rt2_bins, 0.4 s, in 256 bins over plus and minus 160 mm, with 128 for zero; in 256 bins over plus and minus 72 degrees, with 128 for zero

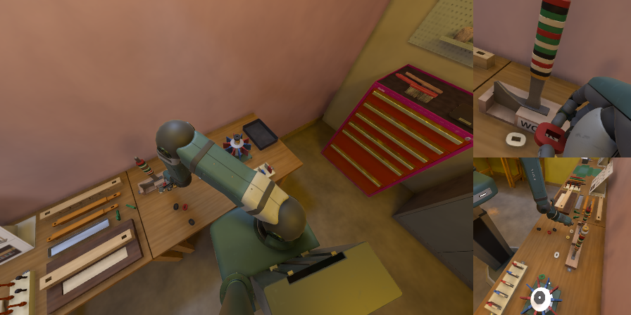R 473 393 128, -7 44 -90, 99 17 0, 13, tips 17 26 106, 17 65 108, 7 43 68. Base. Camera 6 150 978, 50 -18 -84, -33 -94 0

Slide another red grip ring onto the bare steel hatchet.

0 155 147 210 125 127 130 226 128 128 128 128 128 128 128 128 128 128 128 128
